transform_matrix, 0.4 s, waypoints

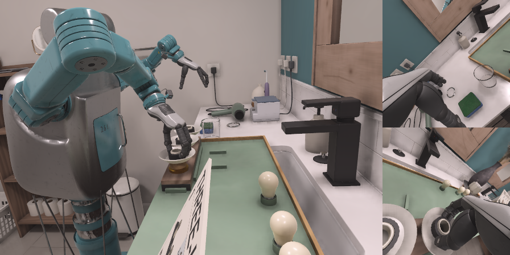R 425 -176 109, 0 0 -100, 73 -68 0, 45, tips 12 16 124, 25 75 125, 6 77 126. L 428 333 227, 0 0 -100, -100 0 0, 96, tips 15 12 123, 21 -106 124, 4 -106 125. Base. Camera 567 -836 368, -14 95 -28, 99 11 -9
right matrix: 0.684 0.729 0.004 0.425 0.729 -0.684 -0.002 -0.176 0.002 0.005 -1.000 0.109; gripper: 0.045; thumb: 0.012 0.016 0.124; index: 0.025 0.075 0.125; middle: 0.006 0.077 0.126
left matrix: 0.000 -1.000 0.000 0.428 -1.000 0.000 0.000 0.333 0.000 0.000 -1.000 0.227; gripper: 0.096; thumb: 0.015 0.012 0.123; index: 0.021 -0.106 0.124; middle: 0.004 -0.106 0.125
base: 0.000 0.000 0.000

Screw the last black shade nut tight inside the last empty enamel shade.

right matrix: 0.688 0.725 0.004 0.429 0.725 -0.688 -0.002 -0.179 0.001 0.004 -1.000 0.136; gripper: 0.058; thumb: 0.014 0.009 0.124; index: 0.024 0.083 0.125; middle: 0.006 0.084 0.125
